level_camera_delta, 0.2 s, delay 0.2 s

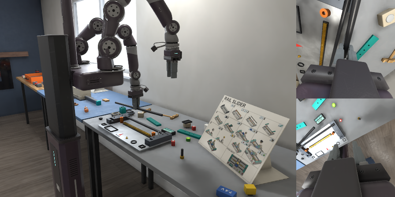R 115 173 1149, 1 100 0, 30 0 -96, 39. L -84 446 1521, 2 100 0, 70 -1 71, 14. Base. Camera 567, 0 24 97, 100 1 0

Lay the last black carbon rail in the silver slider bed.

R514505502500500501500 L511503502500500501486 B501499500
